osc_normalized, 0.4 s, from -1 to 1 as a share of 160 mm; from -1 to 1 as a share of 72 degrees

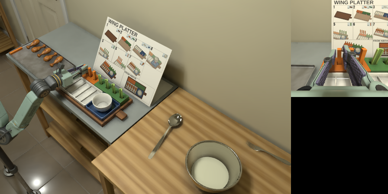R 620 -296 92, 99 0 -15, 0 -100 0, 20. Base. Camera 28 -1244 1035, 51 45 -74, 66 -75 0

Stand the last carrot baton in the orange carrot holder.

[-0.069, 0.000, 0.100, 0.000, 0.000, 0.000, 0.67, 0.000, 0.000, 0.000]
